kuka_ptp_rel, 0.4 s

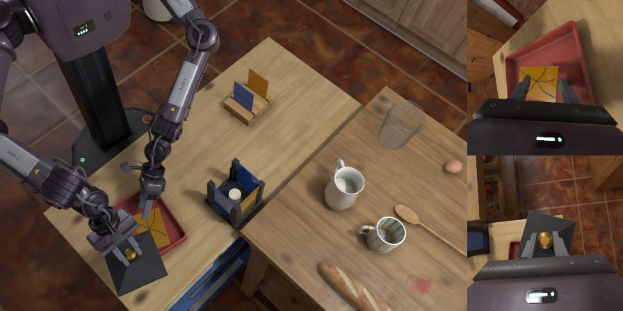R joints 81 40 -69 62 -71 -20 -81, 718 -299 250, 48 3 -87, 7 -100 0, 29. L joints 73 3 -111 66 -21 -8 -149, 556 -179 49, 32 -59 -74, -78 28 -56, 59. Torso joints 784. Base. Camera 1083 -335 1353, -33 34 -88, 65 76 5

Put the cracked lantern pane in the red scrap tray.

R: GRIP(0.1)
L: PTP_REL {A1 -0.03, A2 -0.15, A3 0.01, A4 -0.46, A5 0.00, A6 0.30, A7 -0.10}
